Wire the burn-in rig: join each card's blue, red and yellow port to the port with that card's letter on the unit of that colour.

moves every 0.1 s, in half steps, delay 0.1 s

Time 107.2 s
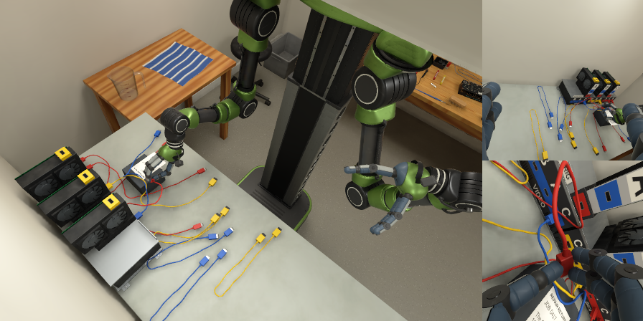C557 R436735381443558441438423484006t500492640i512518648m488513646e516719467 L580646322409529472462466586126t500575645i512426647m488426647e619710362

R593552407520564404500
R579566424537562407500
R569574439550558411500
R554576455558552419500
R544574467559544429500
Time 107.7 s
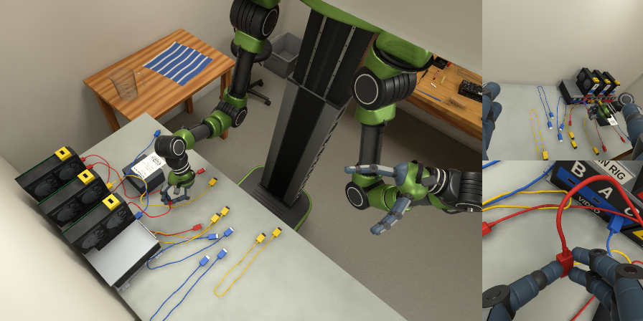C557 R454746364469591471405472514006t500492640i512518648m488513646e504716450 L580646322409529472462466586126t500575645i512426647m488426647e619710362

R530568479551532446500
R520562489537520463500
R511548497
R506536500510504490500t500518490i500476489m500481491
Rt500506497i500491497m500493497
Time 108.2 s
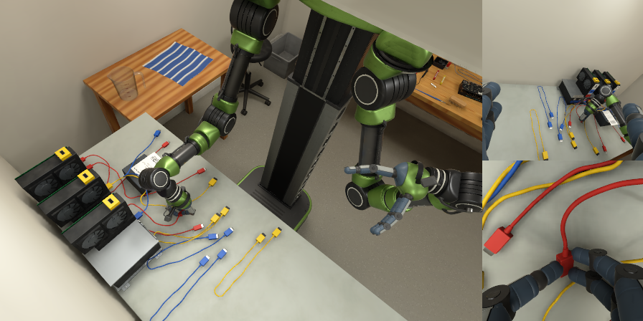C557 R461760360501600505405499530006t500492640i512518648m488513646e494708434 L580646322409529472462466586126t500575645i512426647m488426647e619710362

Rt500499500i500501500m500501500
Rt500498500i500502500m500502500
Rt500497500i500503499m500504500
Rt500496500i500503499m500505500
Rt500488503i500505499m500511501
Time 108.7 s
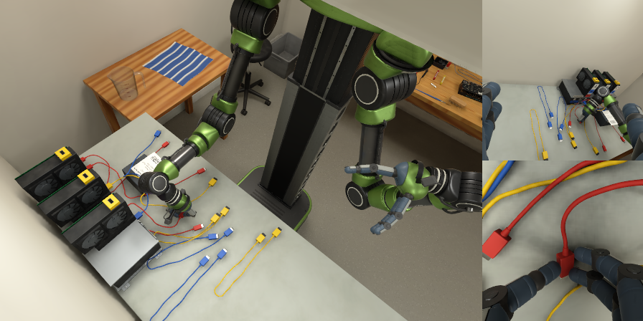C557 R461762360502600506405500531012t500489640i512522648m488514645e493707433 L580646322409529472462466586126t500575645i512426647m488426647e619710362

Rt500488504i500504499m500511501
Rt500491504i500502500m500506501
Ri500500499
Rt500498501i500499500
R500492503
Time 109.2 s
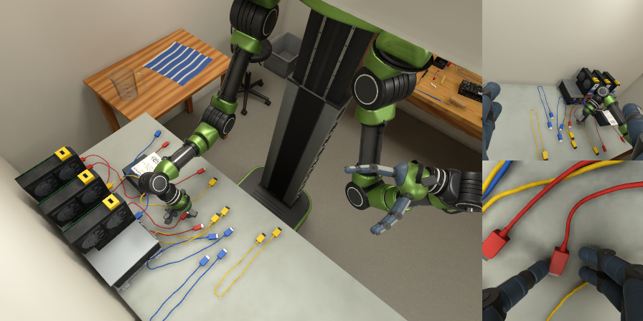C557 R461762360502600506405500531031t500477645i512525647m488525647e493708433 L580646322409529472462466586126t500575645i512426647m488426647e619710362

R500482503
R500470503
R500464503499502501500t500502501i500496500m500496500
R500470503t500507498i500493498m500493498
Rt500502500i500497500m500497500
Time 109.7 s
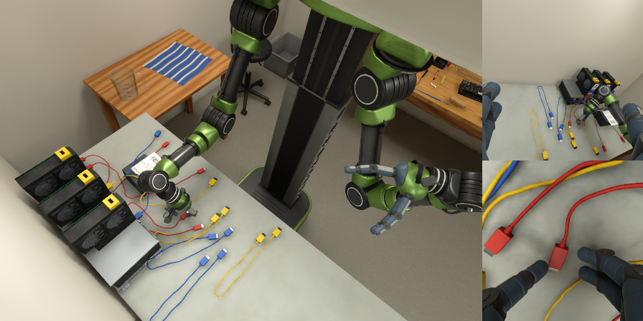C557 R461759360502600506405500531031t500476645i512524647m488524647e493708433 L580646322409529472462466586126t500575645i512426647m488426647e619710362

Rt500510497i500492498m500492498
Rt500498501i500501501m500501501
hold
hold
R500502500500516500500
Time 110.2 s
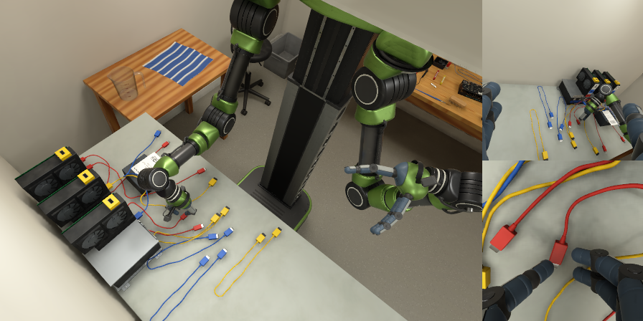C557 R461757360502600506405500532021t500481645i512519646m488519646e493708433 L580646322409529472462466586126t500575645i512426647m488426647e619710362

R501506499500532500500
R501512499499550499500
R503514497499558499500
R503520500499556499500
R504524499499546501500
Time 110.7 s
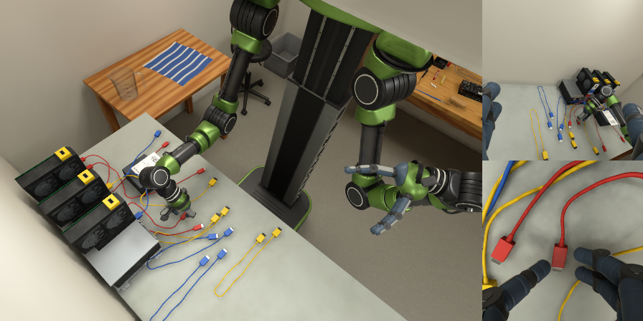C557 R461758360503600505413500550025t500478645i512520647m488520647e495709436 L580646322409529472462466586126t500575645i512426647m488426647e619710362

R503528500499530501500
R501528501t500504500i500495500m500496500
R499522501500508500500m500495500
Rt500504500i500494500m500495500
R500506503t500504500i500494500m500495500
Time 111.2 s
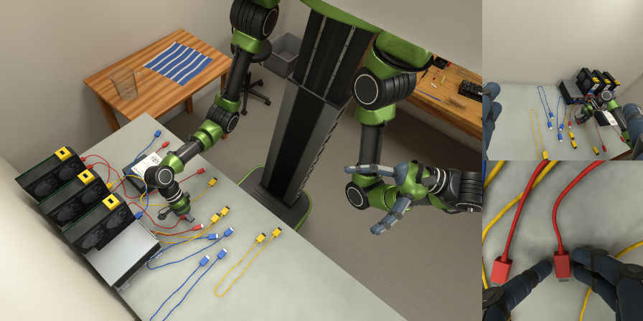C557 R462763359504600504426500567020t500481645i512517647m488518647e497711439 L580646322409529472462466586126t500575645i512426647m488426647e619710362

Rt500504500m500495500
Rt500501500i500499500m500499500
Rt500513494i500490496m500490496
Rt500525487i500481491m500481491
R503502503t500530482i500476488m500475487
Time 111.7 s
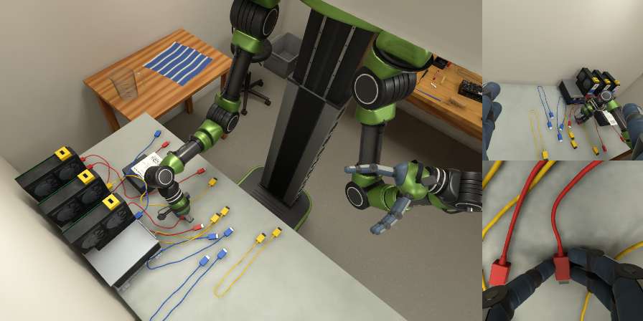C557 R462764359504600504426500568012t500485645i512514646m488514647e497711439 L580646322409529472462466586126t500575645i512426647m488426647e619710362

R503496503t500530481i500475487m500474486
R503486503t500530482i500474487m500473486
R500474503i500473487
R500462503t500529483
R500456503
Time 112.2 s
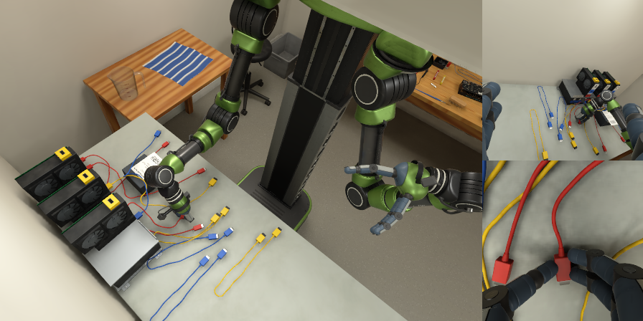C557 R462761359504600504426500567010t500487643i512514646m488514646e497711439 L580646322409529472462466586126t500575645i512426647m488426647e619710362

R500458503
R500470503
R500482503
hold
hold
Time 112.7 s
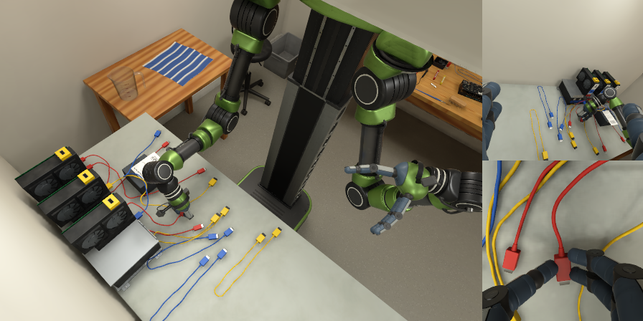C557 R462756359504600504426500567010t500487643i512514646m488514646e496711439 L580646322409529472462466586126t500575645i512426647m488426647e619710362

hold
hold
R494492508493494510500
R489484514484486521500t500528484i500472486m500472485
R477472525472472542500
R466458537463458559500
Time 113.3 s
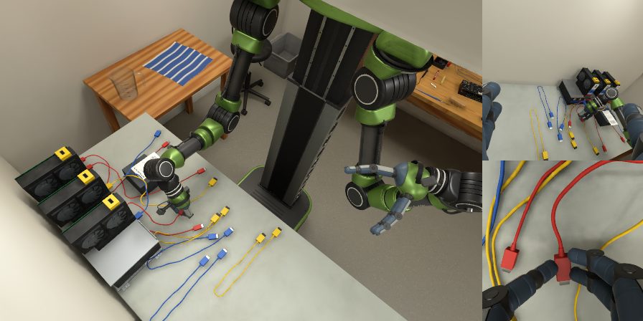C557 R461755360498600500424498565010t500487643i512514646m488514646e497712440 L580646322409529472462466586126t500575645i512426647m488426647e619710362

R453446544459446575500
R445440547460438585500
R436438547469434590500
R428438547477430593500
R419444549490428595500
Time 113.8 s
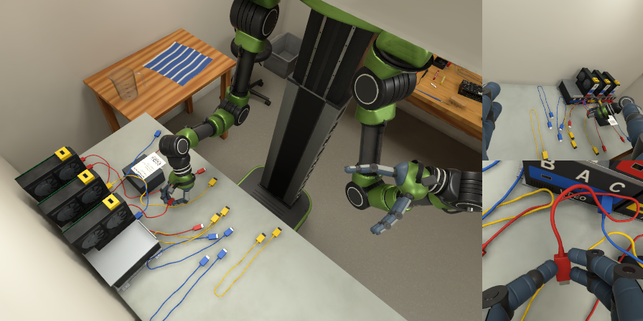C557 R450745367457585468413470538010t500487643i512514646m488514646e508717455 L580646322409529472462466586126t500575645i512426647m488426647e619710362

R412450557501426595500
R409462568514426593500
R407472576525424591500
R407482585537424585500
R404490588547424581500
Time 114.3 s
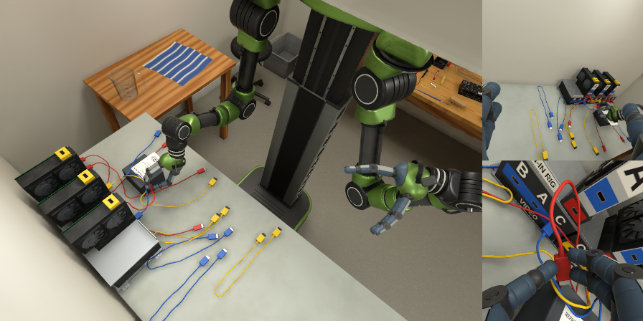C557 R433736377437553443438422497010t500487643i512514646m488514646e515719466 L580646322409529472462466586126t500575645i512426647m488426647e619710362

R401498588555424575500
R400504586564424569500
R398510582571424559500
R397516575578424552500
R395520571581424544500
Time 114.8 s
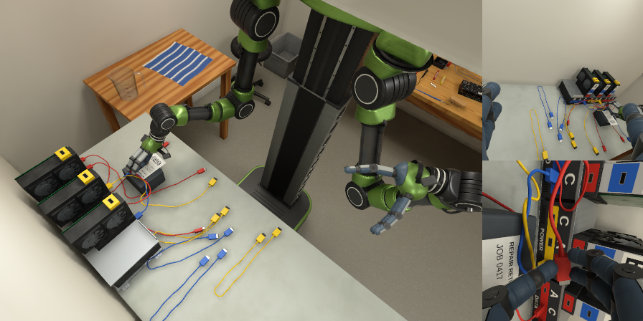C557 R414735393446548431492416447010t500487643i512514646m488514646e514719467 L580646322409529472462466586126t500575645i512426647m488426647e619710362

R394524564585422534500
R395528557586422524500
R398534548589420513500
R405542538589420501500
R412548528588422492500
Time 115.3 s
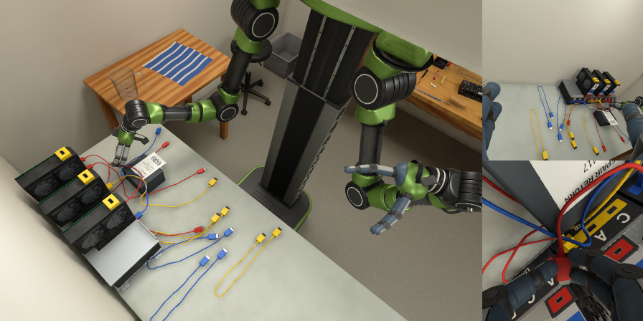C557 R395742403468575443542457420010t500487643i512514646m488514646e497716459 L580646322409529472462466586126t500575645i512426647m488426647e619710362

R422550516583426482500t500527485i500472485m500471484
R431552504575432476500
R442544490559448477500
R451536479540464483500
R465524476523480492500
